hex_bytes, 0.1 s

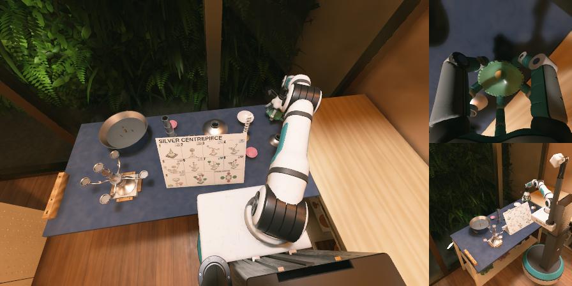R 402 838 737, 0 100 -1, 94 0 -34, 77, tips 0 -47 146, 44 -14 146, 27 37 146, -27 38 146, -44 -14 147. Base. Camera 896, 0 85 52, 100 0 0

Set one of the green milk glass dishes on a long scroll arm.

7FE8027B08008008009AD800800800800800800800800800800800800800800800800800800
